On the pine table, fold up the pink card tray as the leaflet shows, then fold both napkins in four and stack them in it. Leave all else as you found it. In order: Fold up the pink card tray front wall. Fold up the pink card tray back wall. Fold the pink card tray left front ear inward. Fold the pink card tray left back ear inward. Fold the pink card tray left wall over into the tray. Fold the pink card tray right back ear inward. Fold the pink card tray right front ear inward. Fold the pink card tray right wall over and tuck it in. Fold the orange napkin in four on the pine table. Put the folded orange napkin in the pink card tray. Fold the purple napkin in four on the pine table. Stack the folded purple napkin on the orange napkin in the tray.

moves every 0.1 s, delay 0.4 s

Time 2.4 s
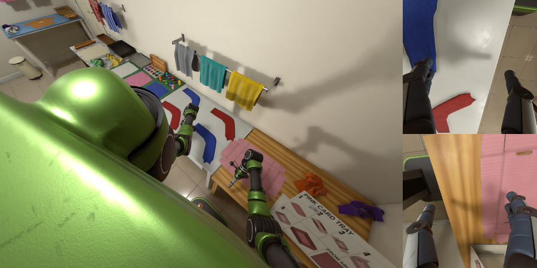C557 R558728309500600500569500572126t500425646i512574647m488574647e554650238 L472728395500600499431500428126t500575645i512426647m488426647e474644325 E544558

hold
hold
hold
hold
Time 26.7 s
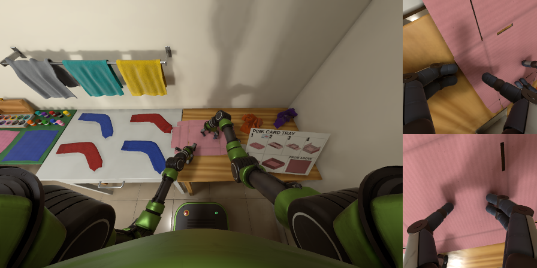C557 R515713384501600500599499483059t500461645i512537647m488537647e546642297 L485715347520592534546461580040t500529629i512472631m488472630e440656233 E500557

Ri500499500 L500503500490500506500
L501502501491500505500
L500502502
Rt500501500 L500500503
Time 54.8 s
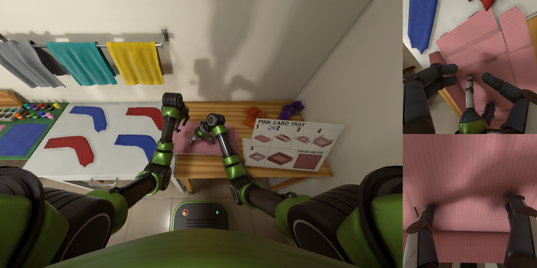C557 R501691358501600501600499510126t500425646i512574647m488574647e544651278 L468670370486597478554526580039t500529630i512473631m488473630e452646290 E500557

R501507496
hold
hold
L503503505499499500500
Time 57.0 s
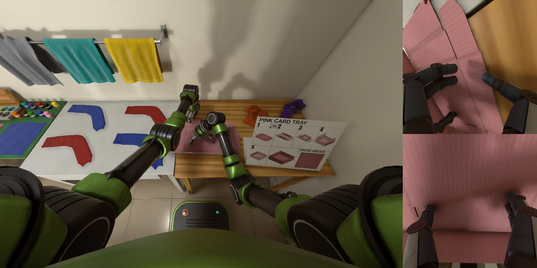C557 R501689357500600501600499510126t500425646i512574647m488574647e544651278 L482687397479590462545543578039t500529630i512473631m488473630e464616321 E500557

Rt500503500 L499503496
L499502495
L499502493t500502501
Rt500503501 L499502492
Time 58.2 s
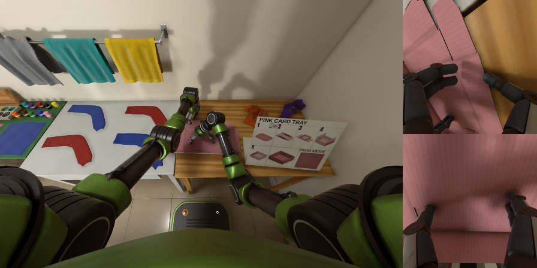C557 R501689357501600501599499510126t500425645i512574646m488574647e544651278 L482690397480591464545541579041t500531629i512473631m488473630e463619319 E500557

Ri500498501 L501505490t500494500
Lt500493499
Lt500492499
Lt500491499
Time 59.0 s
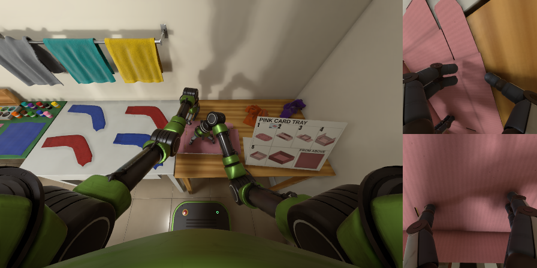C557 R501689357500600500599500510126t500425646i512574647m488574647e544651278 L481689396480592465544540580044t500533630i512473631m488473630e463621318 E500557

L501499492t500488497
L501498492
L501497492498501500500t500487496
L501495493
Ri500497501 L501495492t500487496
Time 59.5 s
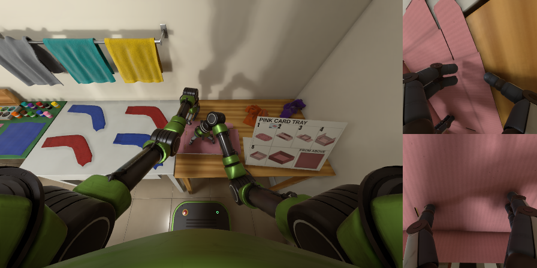C557 R501689356500600500599499511126t500425646i512574647m488574647e544651278 L481689395480591465544541580043t500532631i512473631m488473630e463621318 E500557

L501494492t500487495
L501493491
L501493491
L501492491t500489495
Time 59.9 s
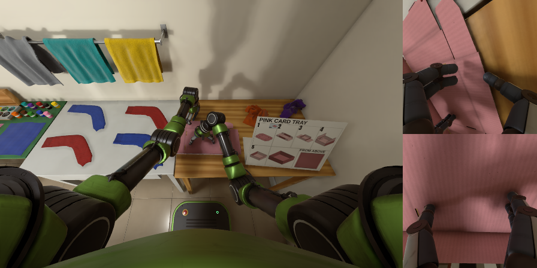C557 R501689356501600500599499511126t500425645i512575646m488574646e544651278 L481688395480591464544541580041t500531631i512473631m488473630e463621317 E500557

L501494491t500491496
Lt500505502
Lt500509503
L499499500t500509503
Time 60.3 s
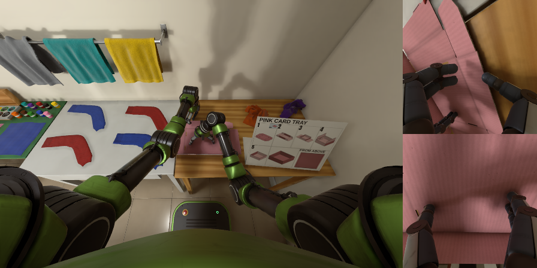C557 R501689357501600500599499511126t500424645i512574646m488574647e544651278 L482685394480591464544542579034t500523628i512473631m488473630e463623316 E500557

Rt500505502
hold
hold
L500500500
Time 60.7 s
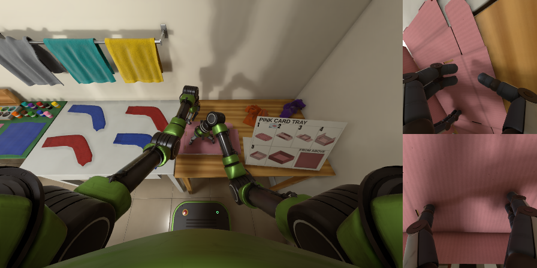C557 R501689357501600501599499511126t500424645i512574646m488574647e544651278 L482684393479591463545542579034t500524628i512473631m488473630e463624316 E500557

L501501502499501501500
L502504505498503502500
L502506508496505503500
R501507500t500506502 L503507508495506503500
L502507507496505502500
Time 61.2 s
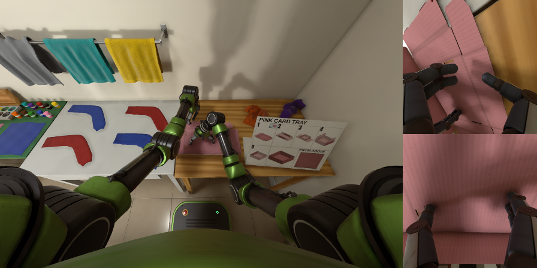C557 R501689357501600500599499511126t500424645i512574646m488574647e544651278 L482684393479591463545542579039t500529629i512473631m488473630e463624316 E500557

R501508500 L502507504
L500507502
L500507500
Rt500506503 L500507500500500500500
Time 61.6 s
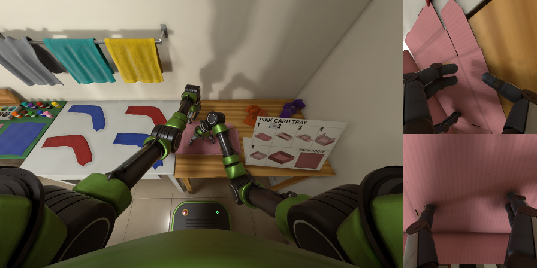C557 R501689357501600500599499511126t500424645i512574646m488574646e544651278 L482686395474588460548548574039t500529629i512473631m488473630e465614322 E500557

L500507500
R501509500i500497502m500497502 L500506499
L500504497
Rt500507503 L499503495
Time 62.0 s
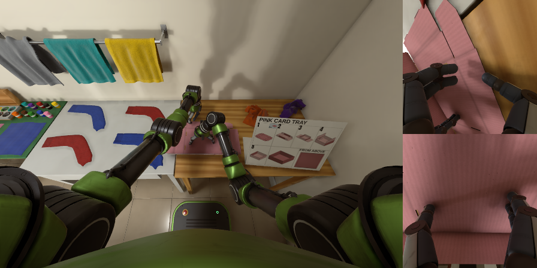C557 R501689357501600501599499511126t500424645i512574646m488574646e544651279 L482688396474588460548548573039t500529629i512473631m488473630e466611325 E500557

L499503494t500502501
L499502493t500502502
R502509500 L500502493t500503502
Ri500496501m500496501 L500502493
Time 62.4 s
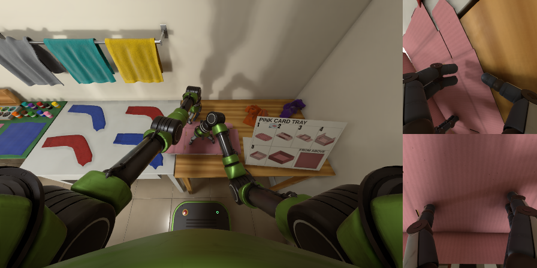C557 R500689357501600501599499511126t500425646i512574647m488575647e544651279 L483689396474588460548548573038t500527628i512473631m488473630e466610325 E500557

R502509501 L500503492t500503502
L500503493
R501509502t500507502 L499503492t500504502
R501509503 L499503492
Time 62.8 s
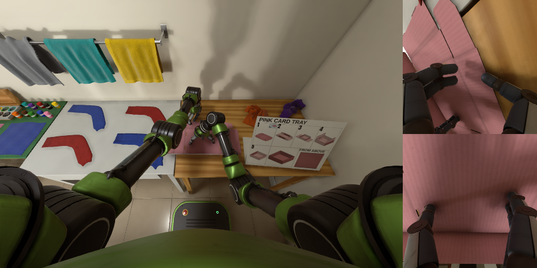C557 R501689357501600501599499511126t500425646i512574647m488574647e544651279 L483689395474588460549548573038t500528629i512473631m488473630e466614323 E500557

R501509504 L499503492
Rm500496501 Lt500504502
hold
Rt500507503i500496501
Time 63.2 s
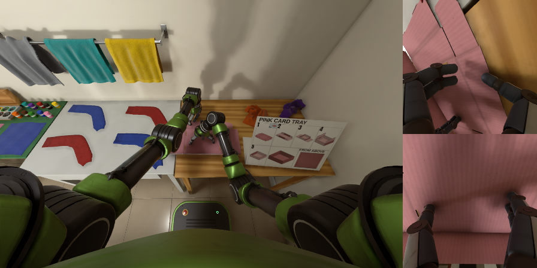C557 R501689358501600500599499511126t500424645i512574647m488574647e544651279 L483689393474588460549547573039t500528629i512473631m488473630e465617321 E500557

hold
hold
L499502498501501499500t500503503
L499500500503501498500
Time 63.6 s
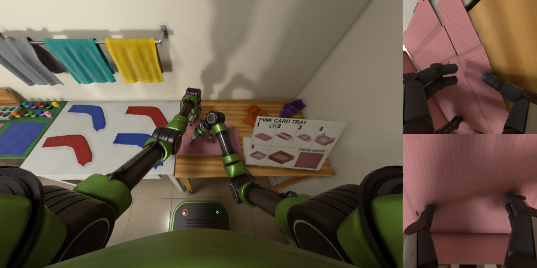C557 R501689358501600500599499511126t500424645i512574646m488574646e544651280 L483689393474588460548547574039t500529629i512473631m488473630e465619320 E500557

Rt500508504 L499498502504500497500
L499497504505500496500
L499498505508500495500t500503501
Rm500497502 L499501506510500493500t500501499
L499503506512500492500t500498498
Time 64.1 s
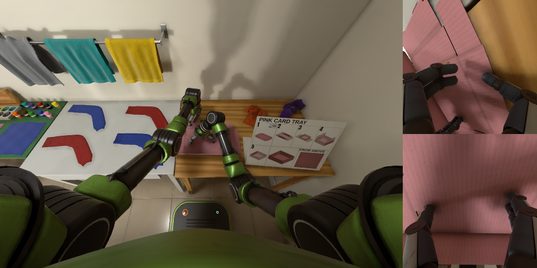C557 R501689358501600500599499511126t500424645i512574646m488574646e544651280 L483689393475590463550544574040t500529631i512473631m488473630e464622318 E500557

Rt500508503i500497502 L498504506512500492500
L499506504509500494500
L499507502t500499499
Rt500508502i500496502 L500507501
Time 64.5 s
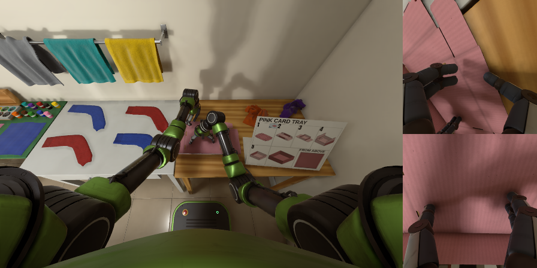C557 R501689358500600500599500511126t500425646i512574646m488574647e544651280 L483689395482594472552534578042t500531631i512473631m488473630e462628313 E500557

L500507500
L500505499
L500504497500500500500
L500504495
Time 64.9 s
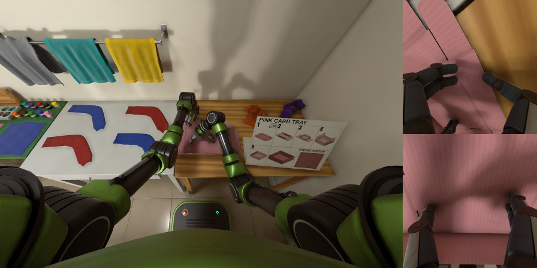C557 R501689358500600500599500511126t500425646i512574647m488574647e544651280 L482690396487597479554525581039t500529629i512473631m488473630e460632310 E500557

Rm500496501 L500504493t500501502
L500504492t500501502
L500504492
L500504492t500502502
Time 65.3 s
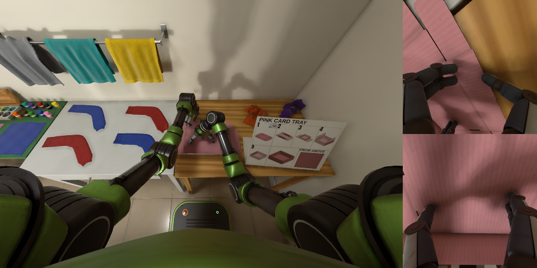C557 R500689358501600501599499511126t500425645i512574647m488574647e544651280 L483691396487597480554523581039t500528628i512473631m488473630e460632309 E500557

Ri500495501m500496502 L500504493
L500504493
Rt500507504 L500504492
L500505492
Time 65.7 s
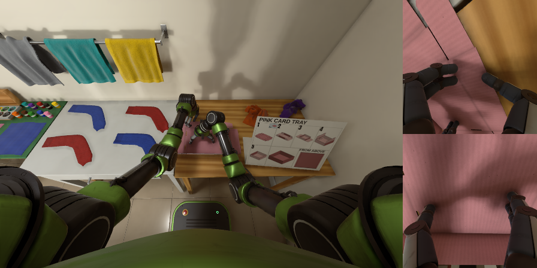C557 R500689359501600501599499511126t500425645i512574647m488574646e544651280 L483691394487597481554523581039t500528629i512473631m488473630e459634307 E500557

L500505492
Lt500502502
Rt500508503
hold
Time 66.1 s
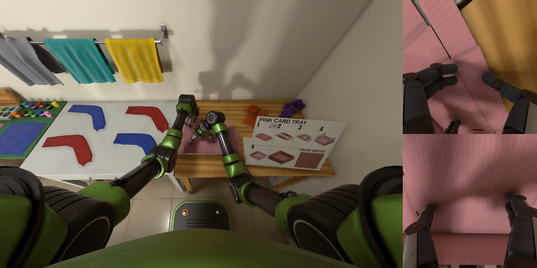C557 R501689359501600500599499511126t500424646i512574646m488574647e544651280 L483691393487597481554523581039t500529629i512473631m488473630e459635306 E500557

hold
Ri500497502 L500499499
L500494503
Rt500508502m500496501 L500493509497500502500
L500493515496500503500
L500495517495500503500t500499499
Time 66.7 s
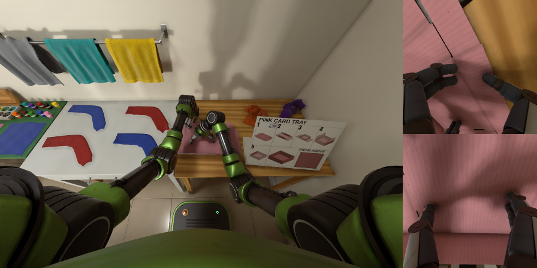C557 R501689359500600500599500511126t500425646i512574646m488574647e544651280 L483691392487597481554523581039t500529630i512473631m488473630e459636305 E500557

L500497517495500503500
L500501512
L500505507t500499499
L500509503499500501500
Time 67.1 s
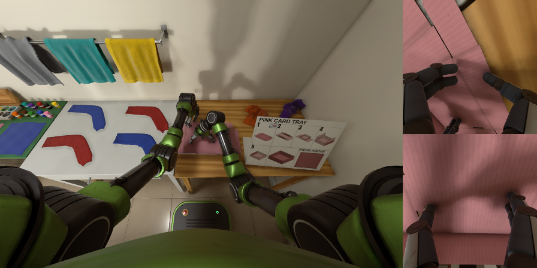C557 R501689358501600500599499511126t500425645i512574647m488574646e544651280 L483689395486596478553526580041t500531631i512473631m488473630e460631310 E500557

Ri500496501 L500509502
Rm500496502 L500507501
Rt500508504
hold
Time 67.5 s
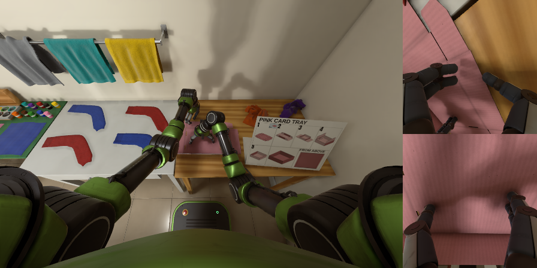C557 R500689358501600501599499511126t500425645i512574647m488574646e544651280 L482689398483595474553531579040t500529630i512473631m488473630e461625315 E500557

hold
hold
L500502497t500501501
L500502495
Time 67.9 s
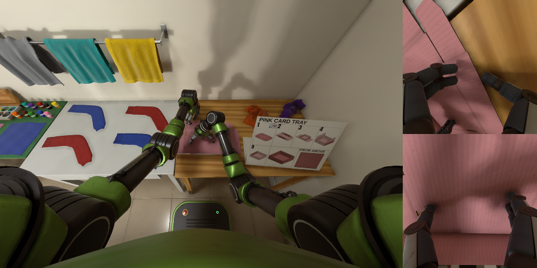C557 R501689358501600501599499511126t500425645i512574646m488574647e544651280 L482691399483595474553531579039t500528629i512473631m488473630e462624316 E500557

L500502493t500502501
Rt500508503 L500502492
L500502492
L500502492
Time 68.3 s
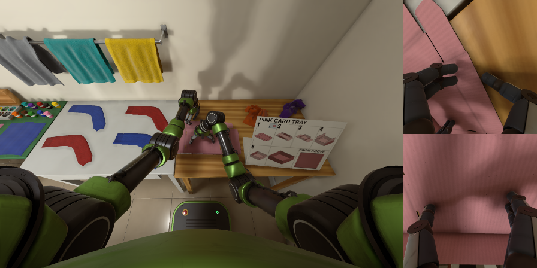C557 R501689358500600500599500511126t500425646i512574646m488574647e544651280 L482691399483595474553531579039t500528629i512473631m488473630e462625316 E500557

L500503492
Ri500496502 L500503493
L500503493
Ri500496502 L500503492
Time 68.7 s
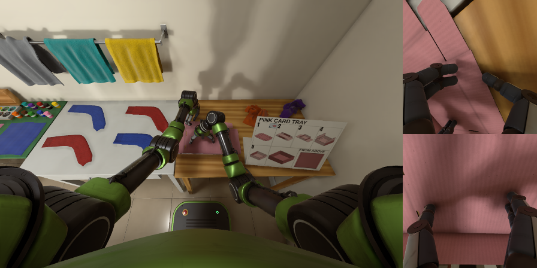C557 R501689358500600500599500511126t500425646i512574646m488574647e544651280 L483691396483595475553531579039t500529629i512473631m488473630e461627313 E500557

L500503491t500499501
L501504491t500498501
Rm500495502 L501505490t500496500
Rt500508502 L502505489t500494500
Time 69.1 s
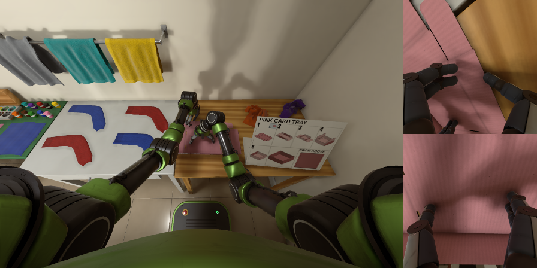C557 R501689358500600500599500511126t500425646i512574647m488574647e544651280 L482690396483595475552530580042t500532630i512473631m488473630e461629312 E500557

L502505488t500493499
Rt500507502 L502506488t500492499
L502506487t500490498
Rt500507503 L502506486t500488497
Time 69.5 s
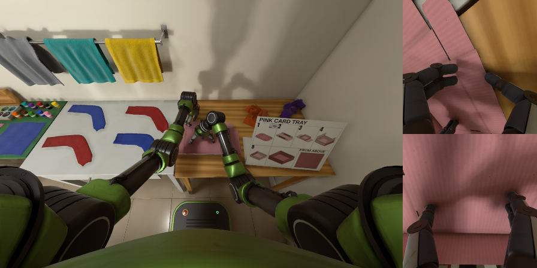C557 R501689358500600500599500511126t500425646i512574647m488574647e544651279 L482690395484596476552529581045t500534631i512473631m488473630e461630310 E500557

Lt500487497
Lt500486496
Lt500485496
Ri500495501 Lt500484496
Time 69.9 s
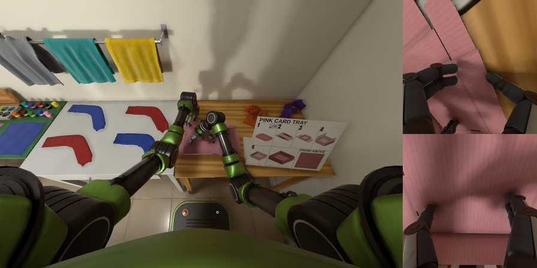C557 R501689358501600500599499511126t500425645i512574647m488574647e544651279 L482690394484596476551529581046t500536631i512473631m488473630e461632309 E500557

Lt500483495
Lt500482495
Lt500484495
Rt500506503 Lt500484495
Ri500496502 Lt500484494
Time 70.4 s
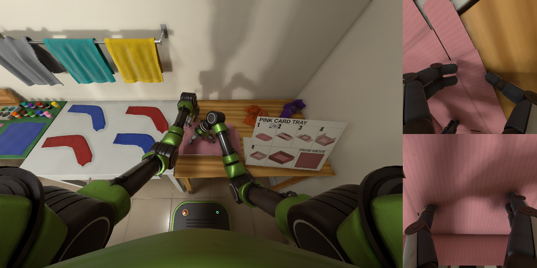C557 R501689358501600500599499511126t500425645i512574646m488574647e544651279 L482690393484596476551529581044t500534631i512473631m488473630e461632308 E500557

L501504493
L501503497
Ri500496502m500494501 L501501502
L500500505
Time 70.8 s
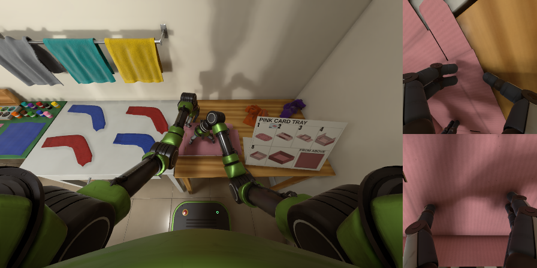C557 R501689358501600500599499511126t500425646i512574646m488574647e544651279 L482690393483596476551529581040t500530630i512473631m488473630e460632308 E500557

R501506500500501498500 L500500507t500491496
R501499498500502497500 L499499509
R502491496500503496500m500497502 L499499509499501500500t500498498i500499500m500499500
R502484494500504496500i500498501 L499498506498501501500t500507502
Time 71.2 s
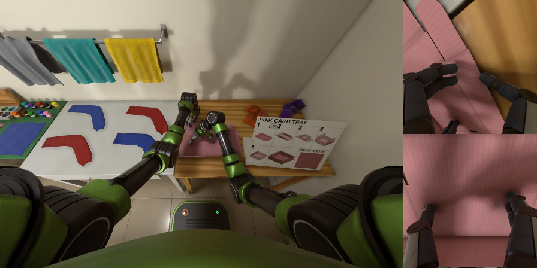C557 R501689358501600500599499511126t500425646i512573647m488573646e544651279 L483691394483595474552531580033t500523628i512473631m488473630e461630310 E500557

R502479492500504496500i500501500m500503500 L500497502496500503500t500512504i500498500m500498500
R502475491501503496500t500499500i500503499m500504499 L501497498495500504500t500512504
R502475487501503496500t500495498 L501496498495500504500t500509502i500498500m500498500
R503474481501503495500i500502499 L500497498494500504500
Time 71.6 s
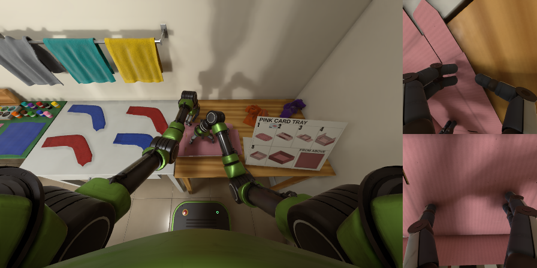C557 R501687357503600500600497509124t500429648i512570648m488570648e544651278 L482691396483595473553532579030t500519625i512472631m488472630e462627313 E500557

R503475474500503494500t500496498 L500497499494500504500i500498500m500498500
R504474470500503494500 L500498498494500504500
R504475468500503494500 L500498497495500503500t500501501
R504474468500503494500
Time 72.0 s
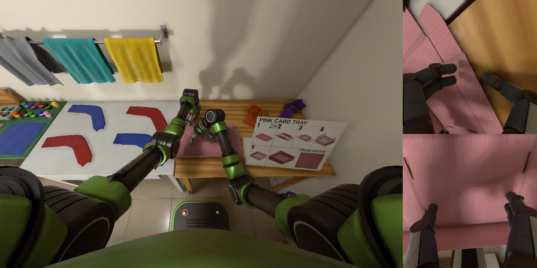C557 R502679353507600501600493505126t500427647i512573647m488573647e543651277 L482690396479592468551539577043t500531629i512470631m488470630e463622317 E500557

R504478467500503494500 Lt500501501
R504487466
R504496465 Lt500501500
R504502465
